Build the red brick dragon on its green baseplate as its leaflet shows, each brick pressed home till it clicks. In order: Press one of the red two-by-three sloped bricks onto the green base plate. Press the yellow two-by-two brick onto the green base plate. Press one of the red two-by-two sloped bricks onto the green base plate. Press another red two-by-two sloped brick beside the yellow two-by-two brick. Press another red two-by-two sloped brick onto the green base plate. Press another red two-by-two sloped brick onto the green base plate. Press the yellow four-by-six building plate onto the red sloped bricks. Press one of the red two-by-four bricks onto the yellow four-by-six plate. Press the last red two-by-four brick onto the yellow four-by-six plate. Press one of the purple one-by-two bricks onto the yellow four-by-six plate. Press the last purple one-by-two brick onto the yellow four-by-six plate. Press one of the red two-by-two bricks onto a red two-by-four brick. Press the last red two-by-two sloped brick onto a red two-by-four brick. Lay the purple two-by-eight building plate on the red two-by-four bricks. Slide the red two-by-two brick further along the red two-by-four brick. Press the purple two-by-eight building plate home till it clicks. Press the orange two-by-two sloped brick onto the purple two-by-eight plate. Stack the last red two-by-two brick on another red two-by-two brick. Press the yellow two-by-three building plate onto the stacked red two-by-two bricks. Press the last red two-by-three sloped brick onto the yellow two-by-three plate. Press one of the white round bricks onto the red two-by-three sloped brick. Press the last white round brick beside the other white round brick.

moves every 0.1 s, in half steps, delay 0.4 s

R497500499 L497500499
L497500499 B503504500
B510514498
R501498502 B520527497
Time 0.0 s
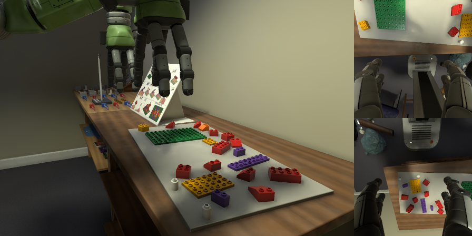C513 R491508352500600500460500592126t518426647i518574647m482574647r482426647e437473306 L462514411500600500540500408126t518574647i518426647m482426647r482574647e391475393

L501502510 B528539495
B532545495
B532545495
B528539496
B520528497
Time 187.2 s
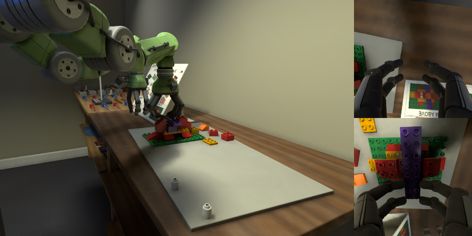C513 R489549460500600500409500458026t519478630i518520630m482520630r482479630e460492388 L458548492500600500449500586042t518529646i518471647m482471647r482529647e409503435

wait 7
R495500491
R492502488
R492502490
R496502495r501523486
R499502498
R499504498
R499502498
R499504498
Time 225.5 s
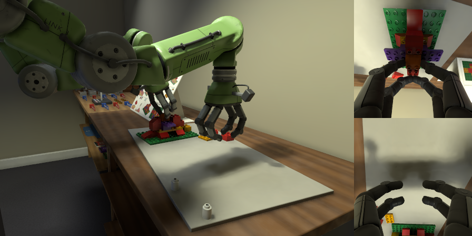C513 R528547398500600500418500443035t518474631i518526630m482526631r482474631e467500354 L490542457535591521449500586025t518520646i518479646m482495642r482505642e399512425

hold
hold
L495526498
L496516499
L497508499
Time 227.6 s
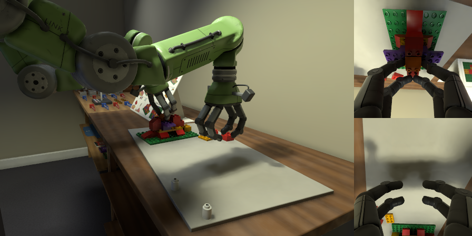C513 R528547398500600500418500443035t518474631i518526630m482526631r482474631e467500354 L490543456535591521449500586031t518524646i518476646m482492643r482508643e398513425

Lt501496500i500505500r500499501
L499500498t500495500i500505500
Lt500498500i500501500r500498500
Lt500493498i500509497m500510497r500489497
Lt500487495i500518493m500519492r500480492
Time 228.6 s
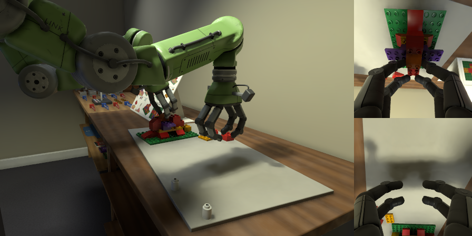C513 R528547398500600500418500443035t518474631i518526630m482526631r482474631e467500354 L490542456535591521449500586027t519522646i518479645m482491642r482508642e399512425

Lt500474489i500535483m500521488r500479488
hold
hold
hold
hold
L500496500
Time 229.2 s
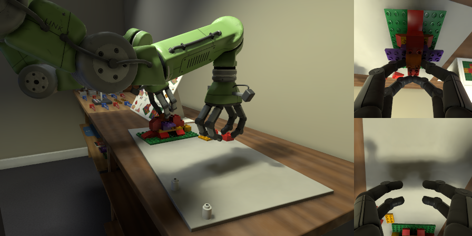C513 R528548398500600500418500443035t518474631i518526630m482526631r482474631e467500354 L490542456535591521449500586025t519521646i518480646m482494642r482505641e399512425

L500494500
L497494499
L497496499
hold
hold
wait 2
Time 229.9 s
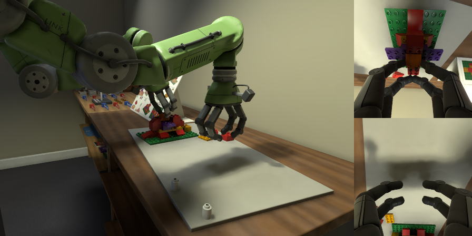C513 R528548398500600500418500443035t518474631i518526630m482526631r482474631e467500354 L490541456535591521449500586025t519520646i518479646m482494642r482505642e399512425

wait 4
L498500501500498500500
L499502503500496500500
L501504502
L500504500
L500504500
L500504500
L498508501
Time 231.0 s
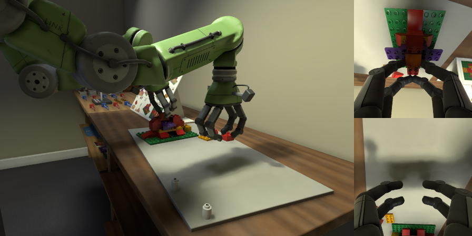C513 R528548398500600500418500443035t518474631i518526630m482526631r482474631e467500354 L490541457534591521448500585025t519520646i518479646m482494642r482505642e399512425

L497512499
L495522498
L494532496
L494536496
L494538496
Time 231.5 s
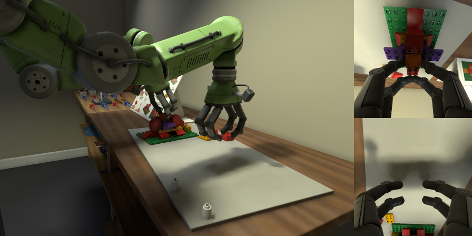C513 R528547398500600500418500443035t518474631i518526630m482526631r482474631e467500354 L491542457535591521447500585025t519520646i518479646m482494642r482505642e400512425

L494540496
L495538498
L497528499
L499516498
L500508500
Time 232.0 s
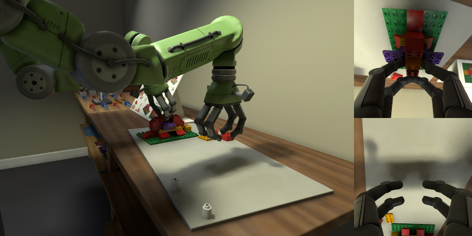C513 R528547398500600500418500443035t518474631i518526630m482526631r482474631e467499354 L490544456535591522447500585025t518520646i518480645m482494642r482505642e398513425

L500504500
L500502500
hold
hold
L500500500t500481493i500527489m500516492r500484492
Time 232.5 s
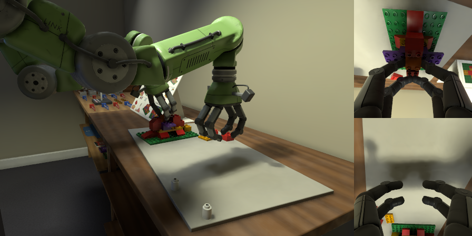C513 R528548398500600500418500443035t518474631i518526630m482526631r482474631e467500354 L490544456534591522447500585025t518520646i518480645m482494642r482505642e399513425

L500498500t500493498i500510497m500506497r500494497
Lt500501500i500499500m500499500r500501500
Lt500501500
L497498499t500502500i500499500m500499500r500501500
L497494499t500502500i500499500m500498500r500502500
L502478499t500506500i500495500m500492501r500508501
L510462499t500502500i500497500m500490502r500510502
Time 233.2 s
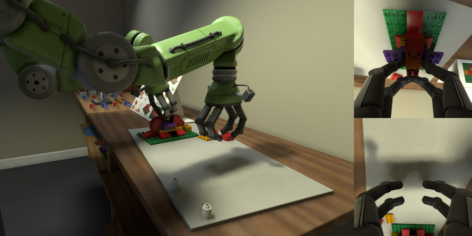C513 R528548398500600500418500443035t518474631i518526630m482526631r482474631e467500354 L490543457534592521447500585027t518522646i518478646m482493642r482506642e399513425

L544460493498502505500t500506500i500494500m500485503r500516503
L580470487493502511500t500503500i500497500m500487503r500514503
L607484484492502513500t500501500m500489502r500511502
L615498483492504513500t500499500r500507501
L617506483492504513500
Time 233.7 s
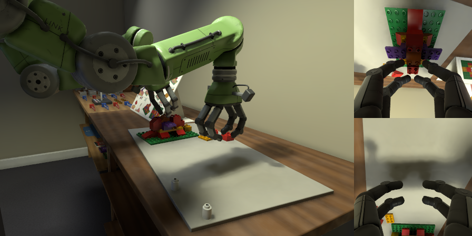C513 R528547398500600500418500443035t518474631i518526630m482526631r482474631e467500354 L491539457534591521447500585037t518527646i518474646m482486643r482512643e401512426

L612512482492504513500
L610520481492504513500
L609526483491504512500
L597532485493502509500
L578536487494502506500
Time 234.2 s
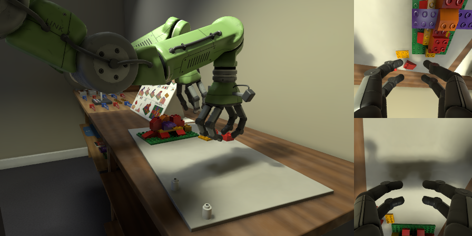C513 R528548398500600500418500443035t518474631i518526630m482526631r482474631e467500354 L517537453524596515449499586041t518529646i518471646m482472646r482527646e432505431

L550538491495502504500
L526534495
L508526499
L500514500
hold
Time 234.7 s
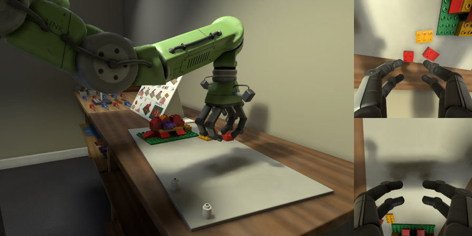C513 R528548398500600500418500443035t518474631i518526630m482526631r482474631e466500354 L543544448512599508452499587041t518529646i518471646m482472646r482528646e459492433

hold
hold
L497518499500502500500
L497532499500506500500
L497538499
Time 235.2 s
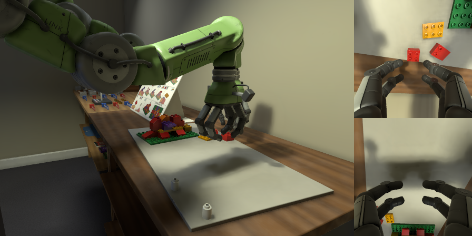C513 R528547398500600500418500443035t518474631i518526630m482526631r482474631e466500354 L547549448512599507452500588041t518529646i518471646m482472646r482528646e463491434

L498532501t500498500i500502500m500502500r500498500
L497524499t500496500i500504500m500504500r500496500
L497514499t500496500
L497506499t500496500i500504500m500504500r500496500
Lt500496500i500504500m500504500r500496500
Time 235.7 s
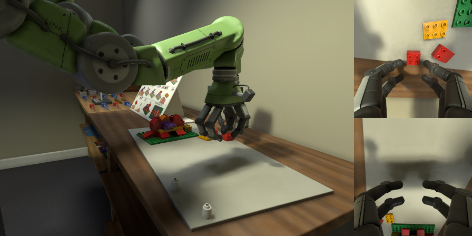C513 R528548398500600500418500443035t518474631i518526630m482526631r482474631e466500354 L547555448512599507454500589041t518529646i518471646m482472646r482528646e463492434

Lt500496500i500504500
Lt501500500i500501500m500501500r500499500
Lt500491497i500513496m500512496r500488496
L498494501t500482493i500526490m500524490r500476490
L498480501t500478491i500530487m500528487r500472487
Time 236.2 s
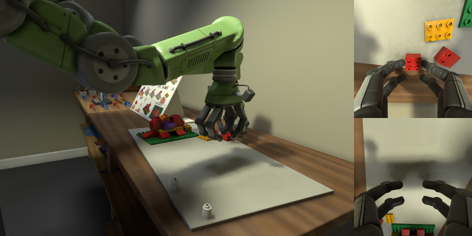C513 R528548398500600500418500443035t518474631i518526630m482526631r482474631e466500354 L547559448512599507454500589031t518523646i518476646m482477646r482523646e463492434

L494460500t500481492i500527488m500517492r500483492
L480438505t500483494i500524491m500507498r500493498
L460424512500498500500t500482493i500525490m500508497r500492497
L435422521t500476490i500533485m500516493r500484493
L414432526500496500500i500534484m500517491r500483491
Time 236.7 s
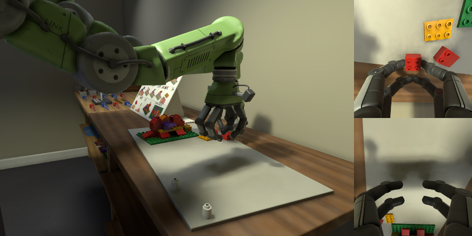C513 R528548398500600500418500443035t518474631i518526630m482526631r482474631e466500354 L547558448512599506454500589026t518521646i518479646m482494640r482506640e463492434

L401448531501496502500t500475489i500535483m500518490r500482490
L393460533501496502500i500536483
L391472534499496503500
L393482533499494503500
L402496530
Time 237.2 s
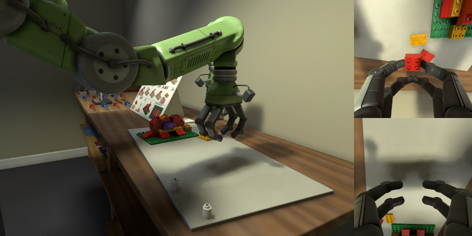C513 R528548398500600500418500443035t518474631i518526630m482526631r482474631e466500354 L535540451513599507453500588025t518520646i518479646m482495641r482505641e452496434

L417508525501496504500
L445520517
L470528511
L487524505
L496514499
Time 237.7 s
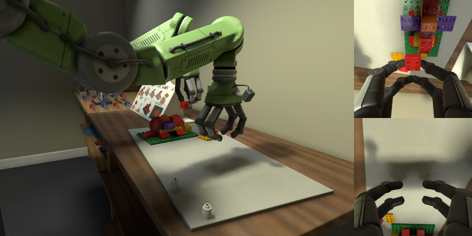C513 R528548398500600500418500443035t518474631i518526630m482526631r482474631e467500354 L511533459514599507450501586025t518520646i518479646m482495641r482505641e432501435

hold
hold
hold
hold
hold
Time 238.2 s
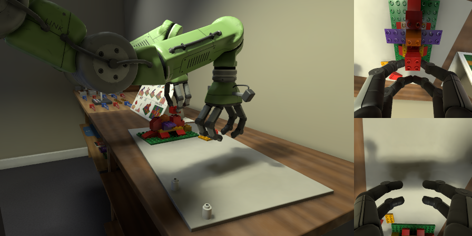C513 R528548398500600500418500443035t518474631i518526630m482526631r482474631e467500354 L501539463512599507449500586025t518520646i518479646m482495641r482505641e425504434

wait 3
L497502499
L498506501
L498506501
L500504500
L500504500
L500504500
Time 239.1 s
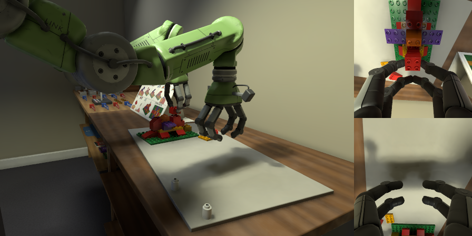C513 R528548398500600500418500443035t518474631i518526630m482526631r482474631e467500354 L501539463512599507449500586025t518520646i518479646m482495641r482505641e425505434

L500506500
L497508499
L497516497
L497524497
L495530498
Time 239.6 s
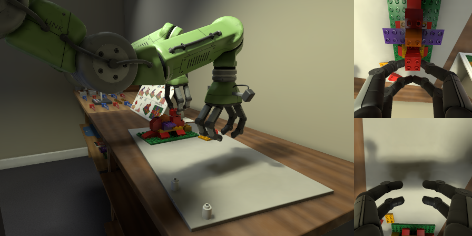C513 R528548398500600500418500443035t518474631i518526630m482526631r482474631e467500354 L501541463512599507449500586025t518520646i518479646m482495641r482505641e425505434

L494532496
L494532496
hold
L495512498
L497502499
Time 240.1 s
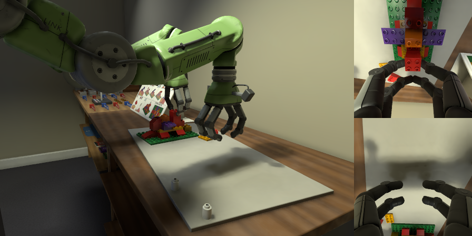C513 R528547398500600500418500443035t518474631i518526630m482526631r482474631e467499354 L501542463512599508449500586025t518520646i518479645m482495641r482505641e425506434

L497496499
L498490501
hold
hold
hold
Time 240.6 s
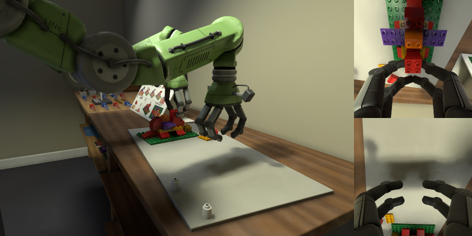C513 R528548398500600500418500443035t518474631i518526630m482526631r482474631e467500354 L501543463512599507449500586025t518520646i518479645m482495641r482505641e425506434

hold
hold
L499492498
L499488498t500480493i500528489m500514493r500486493
Lt500493498i500510497m500505498r500495498
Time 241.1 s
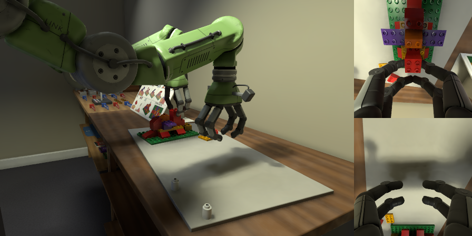C513 R528547398500600500418500443035t518474631i518526630m482526631r482474631e466500354 L501542463512599507449500586025t518520646i518479646m482495641r482505641e425506434

R499498503 L497496499t500501500i500499500m500499500r500501500
R495494523 L497496499m500499500r500501500
R490490550 Lt500501500i500499500m500499500r500501500
R486492581 Lt500502500i500499500m500498500r500502500
R483498603 L498494501t500506500i500495500m500492501r500508501
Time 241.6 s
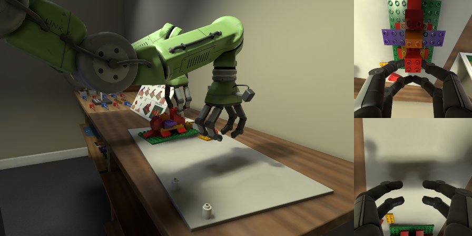C513 R528547398500600500418500443035t518474631i518526630m482526631r482474631e467500354 L501541463512599507449500586027t518521647i518478646m482494642r482506642e425506434

R481508615500500500500 L496476501500498500500t500507500i500493500m500485503r500515503
R481516615 L489462506498494501500t500501500i500498500m500488504r500512504
R482524601 L470462523496476501500t500502500i500496500m500486503r500513503
R484530582 L446474546492456503500i500499500m500491502r500509502
R489536553 L427490564489440504500m500493501r500507501
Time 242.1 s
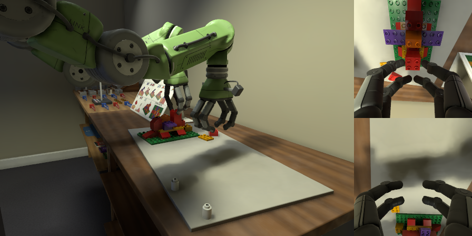C513 R526547417500600500418500443035t518474631i518526630m482526631r482474631e470497363 L501540463512599508448500586036t518526647i518474646m482489642r482511642e425505434

R493534530 L415504572489430506500i500501500
R497526510 L412520575490428508500
R500514500 L415530572492428507500r500501500
R501506497 L425540564494436506500
R501502497 L437546552496448508500m500499500
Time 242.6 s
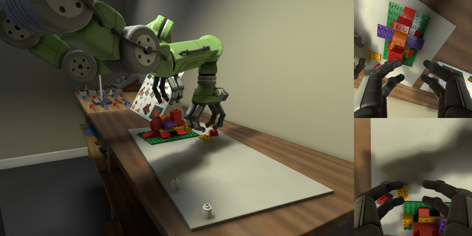C513 R522555438500600499418499443035t518474631i518526630m482526631r482474631e474493378 L489534474508600504423503563043t518529647i518470646m482473646r482527646e423502436

L459546533498466505500
R499500496 L477540519499480503500
L489524506501492502500
hold
hold
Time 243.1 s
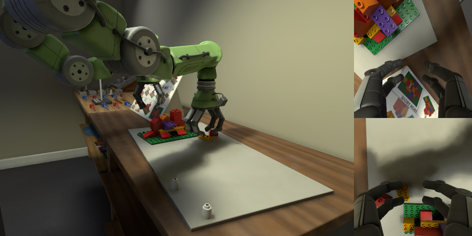C513 R522558439500600500418500443035t518474631i518526630m482526631r482474631e474494379 L471542490501600500401501515042t518529647i518471646m482472646r482528646e417506440

hold
hold
hold
R501510497
R503520497500498500500
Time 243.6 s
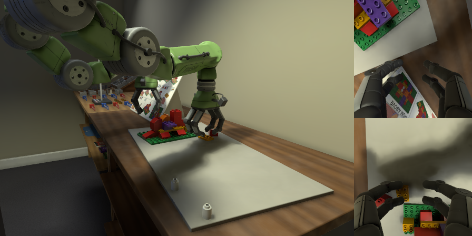C513 R522558439500600500418500443035t518474631i518526630m482526631r482474631e474494379 L468548492500600500400500506042t518529647i518471646m482471646r482528646e416509440

R503524497
R501518497
R499512498 L499498498
R497508497
R496504495
R494502494
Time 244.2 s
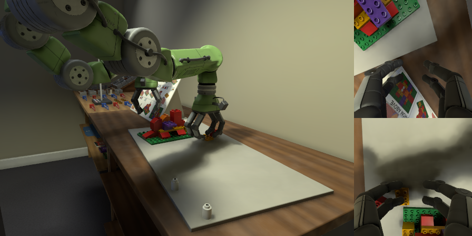C513 R523561439500600499418499443035t518474631i518526630m482526631r482474631e475494379 L468548492500600500400500506042t518529647i518471646m482471646r482528646e416509440

R490500491
R485500488r500501500
R483500487
R480500486
R482500485
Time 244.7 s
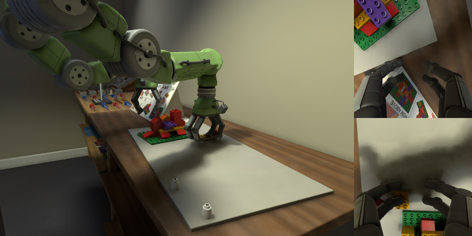C513 R523563439500600500418500443035t518474631i518526630m482526631r482473631e474495378 L468548492500600500400500507042t518529647i518471646m482471646r482528646e416509440

R482500485r500501500
R488498491
R497492497
R501478502
R501464508
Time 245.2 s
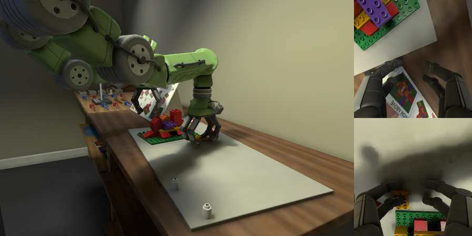C513 R519563436500600500418500443036t518474631i518526630m482526631r482474631e471498375 L468548492500600500400500506042t518529647i518471646m482471646r482528646e416509440

R503462527
R503466544
R503480544
R502494531
R501502515
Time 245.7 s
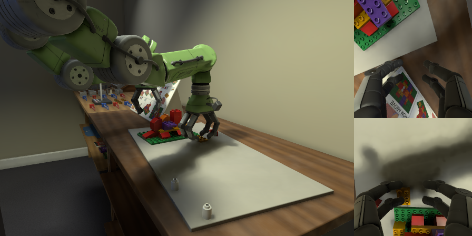C513 R518560436500600500418500443036t518474631i518526630m482526631r482474631e470498375 L468548492500600500400500507042t518529647i518471646m482471646r482528646e416509440

hold
hold
R499498498
hold
hold
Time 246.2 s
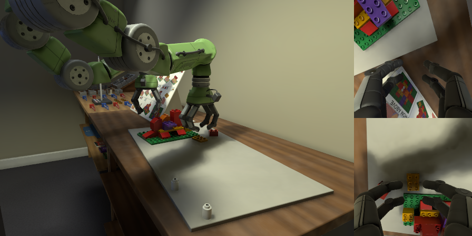C513 R519556445500600499418499443036t518474631i518526630m482526631r482474631e474492382 L468548492500600500400500506042t518529647i518471646m482471646r482528646e416509440

R497512499
R497526497
R497534497
R499534496502500499500t500503500i500498500m500497500r500503500
R499526498t500505500i500495500m500495500r500505500
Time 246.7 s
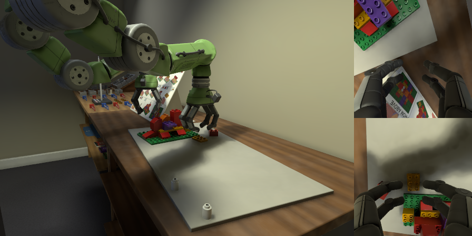C513 R519556445500600500418500443036t518474631i518526630m482526631r482474631e474492382 L468548492500600500400500507042t518529647i518471646m482471646r482528646e416509440

R499514498m500495500r500505500
R499504498t500503500i500495500m500495500r500504500
Rt500502500
Rt500501498i500495498m500494497r500505498
hold
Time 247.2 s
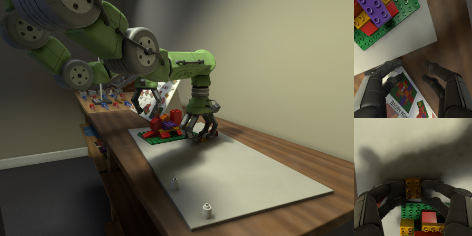C513 R518564445500600500418500443029t518477631i518523630m482523631r482478631e474494382 L468548492500600500400500507042t518529647i518471646m482471646r482528646e416509440

hold
Rm500496498
R499496496i500495498m500495498r500506497
R499490496t500502499m500494498r500507497
R497470499500498500500t500503499i500494498r500508497
